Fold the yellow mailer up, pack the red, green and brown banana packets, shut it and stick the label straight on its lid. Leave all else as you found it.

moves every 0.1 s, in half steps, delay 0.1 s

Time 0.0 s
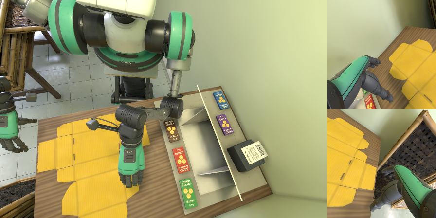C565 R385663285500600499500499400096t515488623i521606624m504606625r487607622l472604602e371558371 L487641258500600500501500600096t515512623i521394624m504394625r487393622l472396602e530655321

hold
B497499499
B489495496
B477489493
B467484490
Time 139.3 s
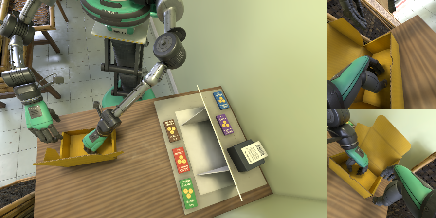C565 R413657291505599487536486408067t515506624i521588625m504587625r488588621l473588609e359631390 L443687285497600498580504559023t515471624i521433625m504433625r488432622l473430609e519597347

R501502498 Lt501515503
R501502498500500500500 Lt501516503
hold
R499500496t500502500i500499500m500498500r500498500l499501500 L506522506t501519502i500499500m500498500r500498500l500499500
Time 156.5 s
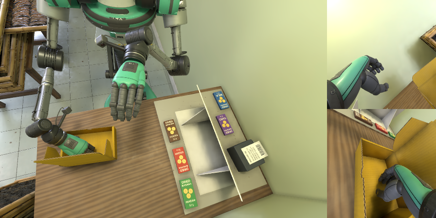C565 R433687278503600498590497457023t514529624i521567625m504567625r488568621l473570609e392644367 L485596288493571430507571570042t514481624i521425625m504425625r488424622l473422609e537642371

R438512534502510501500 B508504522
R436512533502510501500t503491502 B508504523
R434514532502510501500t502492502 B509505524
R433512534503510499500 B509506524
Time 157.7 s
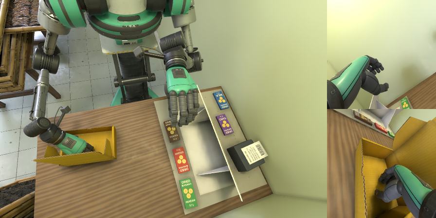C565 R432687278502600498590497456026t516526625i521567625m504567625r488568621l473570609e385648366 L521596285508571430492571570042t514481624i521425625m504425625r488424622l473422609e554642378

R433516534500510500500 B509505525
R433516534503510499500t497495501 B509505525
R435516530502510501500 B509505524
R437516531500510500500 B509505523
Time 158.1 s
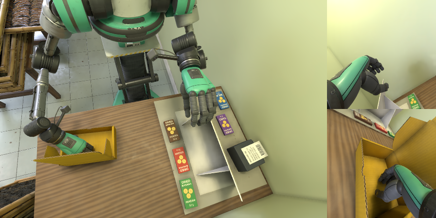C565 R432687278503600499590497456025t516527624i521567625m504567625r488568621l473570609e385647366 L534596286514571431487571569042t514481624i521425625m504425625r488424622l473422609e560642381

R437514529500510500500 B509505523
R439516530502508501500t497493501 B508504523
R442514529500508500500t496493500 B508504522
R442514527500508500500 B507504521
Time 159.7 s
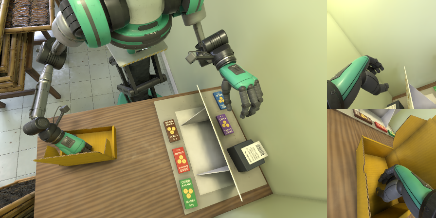C565 R431688279502600498590497456018t517532622i521564624m504566624r488568621l473570609e392642369 L569596294528571435473571565042t514481624i521425625m504425625r488424622l473422609e574642392

R485512507500502500500 B503501506
R487512506 B502501505
R490512503502502501500 B501501504
R493512502t498497501 L499500497
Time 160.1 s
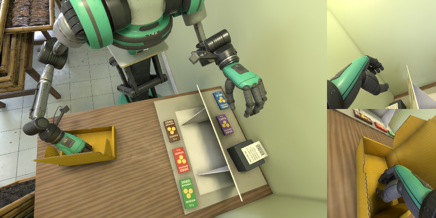C565 R431687279502600498590497456018t517531623i521563625m504566625r488568621l473570609e394642369 L571596295529571435471571565042t514481624i521425625m504425625r488424622l473422609e576642393

Rt498496501
R497512501500500500500i500503500
hold
hold
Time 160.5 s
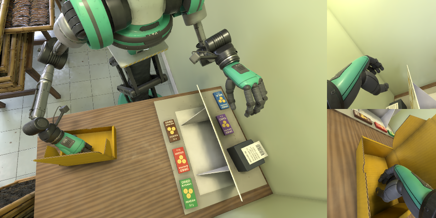C565 R431688279503600499589497455018t517532622i521564624m504566625r488568621l473570609e394642369 L572596295529571435471571565042t514481624i521425625m504425625r488424622l473422609e576642393

Rt499497501i500500501
Rt499500501i500499500m500499500
Rt499501501
Rt499500501
Rt499498501
Rt498496501i500500501
R501502496t498495501i500501500m500501500
R509502486t498494502m500501501
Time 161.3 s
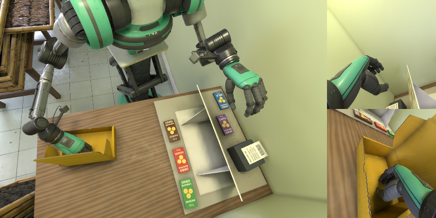C565 R431688279503600499589497455016t517534622i521564625m504566624r488568621l473570609e394642369 L571596295529571435471571565042t514481624i521425625m504425625r488424622l473422609e576642393

R520502473
R533502460t497496501i500503501m500501501
R543504449t497498500
R539504454t497499500
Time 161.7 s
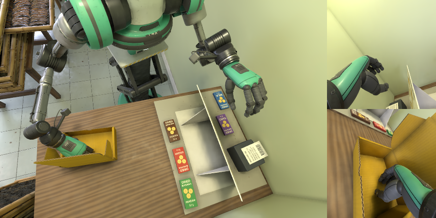C565 R434687274502600499589498455025t517526624i521566625m504567625r488568621l473570609e394642364 L571596295529571435471571565042t514481624i521425625m504425625r488424622l473422609e576642393

R522504474
hold
Rl499500500
R500500500500500500500t498502500
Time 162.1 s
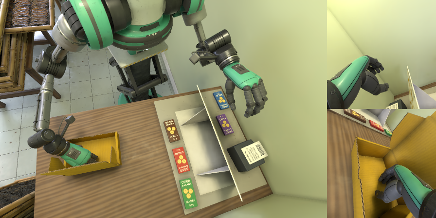C565 R439687268502600499589498455028t515525624i521568626m504567626r488568621l473570609e395643358 L571596295529571436471571565042t514481624i521425625m504425625r488424622l473422609e576642393

hold
hold
hold
R500500500
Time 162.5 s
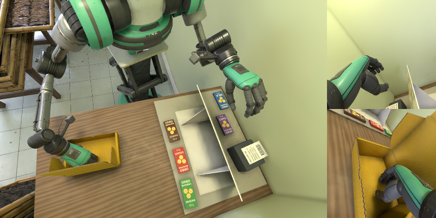C565 R439687268502600499589498455026t514526624i521568626m504567626r488568621l472570609e395643358 L571596294529571436471571565042t514481624i521425625m504425625r488424622l473422609e576642393

Rt500501500
R510502491
R525504477
R538504464498498499500t501501500
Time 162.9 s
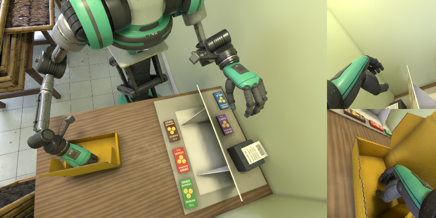C565 R439687267502600499589498455026t514526624i521568626m504567626r488568621l472570609e396643357 L571596295529571435471571565042t514481624i521425625m504425625r488424622l473422609e576642393

R546506452
R548506445
R547506444l500501500
R541506453t500503500
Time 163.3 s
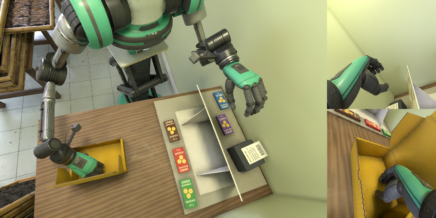C565 R448687259502600499590497456027t515525625i521568626m504567626r488568621l472569609e399643346 L571596295529571435471571565042t514481624i521425625m504425625r488424622l473422609e576642393

R534506463t500503500
R521506475
hold
R503506497
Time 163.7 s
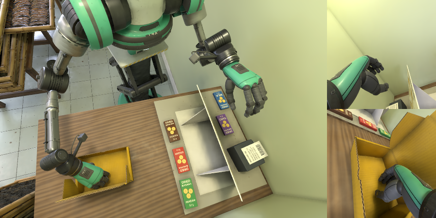C565 R454687251502600499590498456027t515525625i521568626m504567626r488568621l473570609e403643338 L571596295529571435471571565042t514481624i521425625m504425625r488424622l473422609e576642393

Rt500503500
Rt500504499
R502488507t500498499i500505500m500506500r500505500l499506500
R502462518t499495499i500507500m500508500r500507500l499504500
R504430525501494498500t500494500i500504500m500504500r500504500l500505500
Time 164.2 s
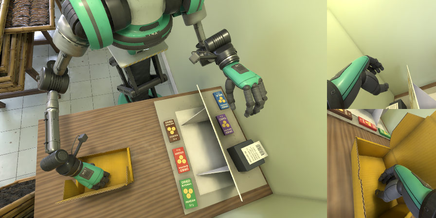C565 R454686251502600499590498456026t515527624i521568626m504568626r488569621l473571609e403643338 L571596295529571436471571565042t514481624i521425625m504425625r488424622l473422609e576642393

R503410528500486500500t500491501i500507500m500507500r500507500l500507500
R505406534500482500500t500488501i500510500m500510500r500510500l501510500
R513412542500478500500t500486500i500513500m500513500r500513500l501510500
R527434558502478501500r500509500
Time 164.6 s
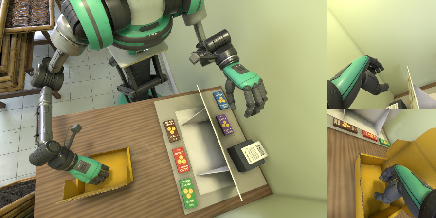C565 R455670257503600498593497463046t515517625i521578626m504578626r488578622l472580609e398640339 L571596294529571436471571565042t514481624i521425625m504425625r488424622l473422609e576642393

R540464575503480503500
R554484582502480505500
R566492578501480504500l500501500
R579496561501478503500
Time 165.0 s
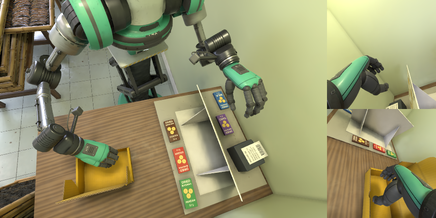C565 R463660271501600499598499478064t515507624i521587626m504587626r488587622l473587609e396638341 L571596294529571436471571565042t514481624i521425625m504425625r488424622l473422609e576642393

R590498539502476501500l499501500
R600498524501476498500l499502500
R602500518501478498500e552508442
R604500512501478498500e566514442
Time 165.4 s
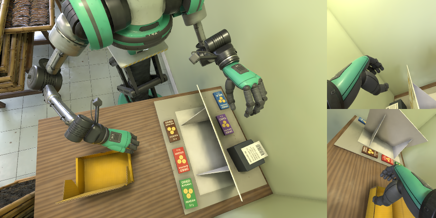C565 R482660281499600500600501495065t515507624i521587626m504587626r488587622l473589609e400638333 L571596294529571436471571565042t514481624i521425625m504425625r488424622l473422609e576642393

R606498507501478498500e579514442
R604496493499480497500
R602496480499484497500
R600496469501486498500
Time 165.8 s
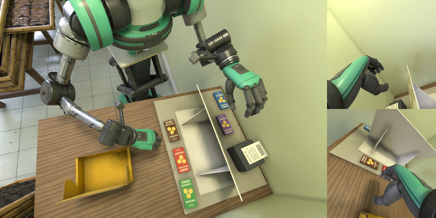C565 R504660283499600500599501510065t515507624i521587626m504587626r488587622l472590609e416640321 L571596294529571436471571565042t514481624i521425625m504425625r488424622l473422609e576642393

R600494462501488498500
R598492460498490499500
R598492460498490499500
R596498461499488497500
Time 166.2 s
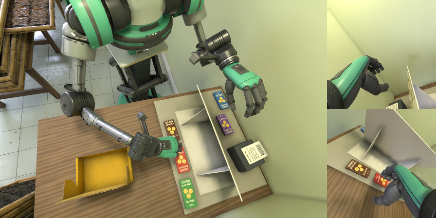C565 R524659275499600501598501519065t515507624i521587626m504587626r488587622l472590609e437639311 L571596294529571436471571565042t514481624i521425625m504425625r488424622l473422609e576642393

R591506463499490497500
R567524472498492499500
R537546483
R513546492
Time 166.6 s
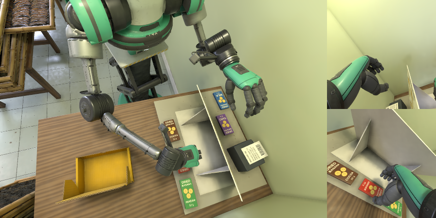C565 R542661268499600501596501527065t515507624i521587626m504587626r488587622l472590609e456633307 L572596294529571436471571565042t514481624i521425625m504425625r488424622l473422609e576642393

R501524498
hold
hold
hold
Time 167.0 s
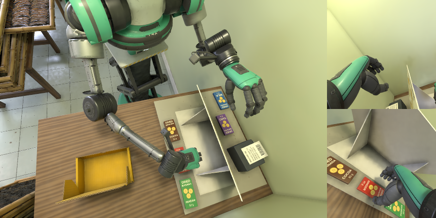C565 R544667267499600500596501527065t515507624i521587626m504587626r488587622l472590609e458634308 L571596294529571436471571565042t514481624i521425625m504425625r488424622l473422609e576642393

hold
hold
R499496504
hold
R497498501
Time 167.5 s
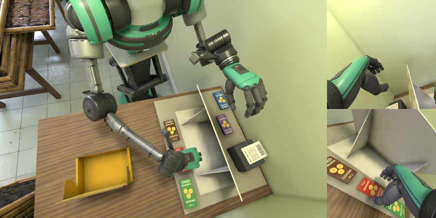C565 R544667267500600500596500527065t515507624i521587626m504587626r488587622l472590609e457634308 L571596294529571436471571565042t514481624i521425625m504425625r488424622l473422609e576642393

hold
hold
hold
R503526499
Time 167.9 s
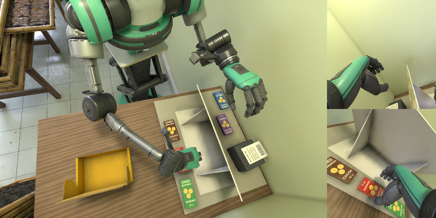C565 R543667267500600500596500527065t515507624i521587626m504587626r488587622l472590609e457634308 L571596294529571436471571565042t514481624i521425625m504425625r488424622l473422609e576642393

R504554495501502498500
R504564495
R503554497500502500500
R501542498
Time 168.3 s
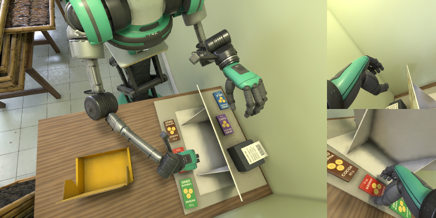C565 R544677266500600500597500526065t515507624i521587626m504587626r488587622l472590609e458636309 L571596294529571436471571565042t514481624i521425625m504425625r488424622l473422609e576642393

R500532500
R500528500
R500526500
R499516502
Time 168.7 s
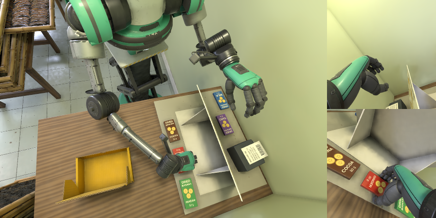C565 R544684266500600500597500525065t515507624i521587626m504587626r488587622l472590609e459637311 L571596294529571436471571565042t514481624i521425625m504425625r488424622l473422609e576642393

hold
hold
Rt500503500i500498500m500497500r500497500l500498500
Rt500509500i500492500m500492500r500492500l500493500
Rt500511500i500489500m500489500r500489500l500489500
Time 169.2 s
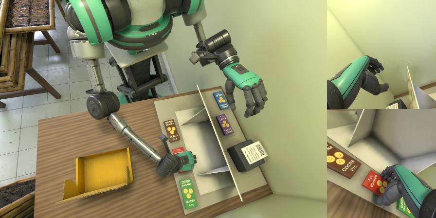C565 R544686266500600500597500526062t515508624i521586626m504585626r488586622l473588609e459638311 L571596294529571436471571565042t514481624i521425625m504425625r488424622l473422609e576642393

Rt500504500i500499500m500499500r500495500l500495500
Rt500506499i500500499m500501499
Rt500512499i500498500m500501499r500499500
R500498500i500496500m500499499
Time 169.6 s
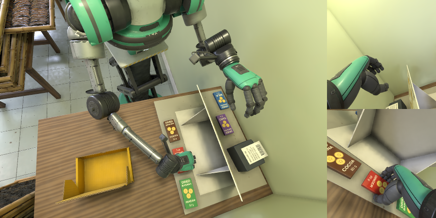C565 R544686266500600500597500526053t515513624i521582625m504582625r488580622l473581609e459638311 L571596294529571436471571565042t514481624i521425625m504425625r488424622l473422609e576642393

R500486500t500512499i500492500m500494500l500497500
R500472500i500491499m500494499l500496500
R500454500t500512498
R500440500r500497499
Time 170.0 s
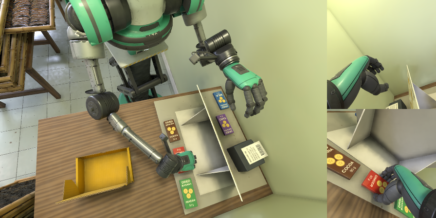C565 R544682266500600500597500525051t516514624i521581625m504580625r488580622l473578609e459637311 L571596294529571436471571565042t514481624i521425625m504425625r488424622l473422609e576642393

R500430500i500493499
R500426500m500496500
R498424499
R500428500
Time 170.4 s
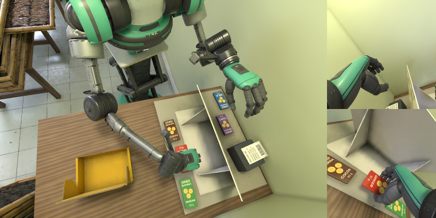C565 R544667266500600500597500525051t516514624i521580625m504580625r487579621l473578609e458634308 L571596294529571436471571565042t514481624i521425625m504425625r488424622l473422609e576642393

R500456500
R500484500
hold
hold
R462500519500504500500
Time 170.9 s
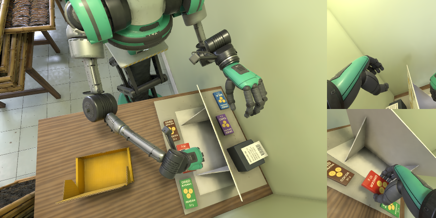C565 R544660266500600500597500525051t516514624i521580625m504580625r487579621l473578609e458632306 L571596294529571436471571565042t514481624i521425625m504425625r488424622l473422609e576642393

R426500538500508500500
R407502544500508500500
R404502545500508500500t499514498
R406502546500508500500
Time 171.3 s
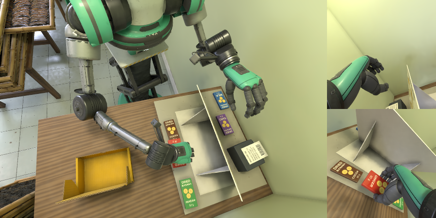C565 R532660272500600500598500521051t516514624i521580625m504580625r487579621l473578609e445638310 L571596294529571436471571565042t514481624i521425625m504425625r488424622l473422609e576642393

R409502545502508501500
R406502540502510501500
R404502533502512501500
R402502521501516503500
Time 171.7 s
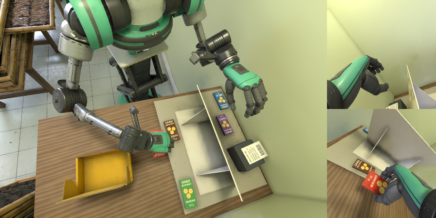C565 R512660282501600500599499515051t515514624i521580625m504580625r487580621l473578609e423641317 L572596294529571436471571565042t514481624i521425625m504425625r488424622l473422609e576642393

R399504510501522503500e411488556
R397504499502526501500e419488563
R400504489500530500500e429488566
R409504482499534502500e447494562
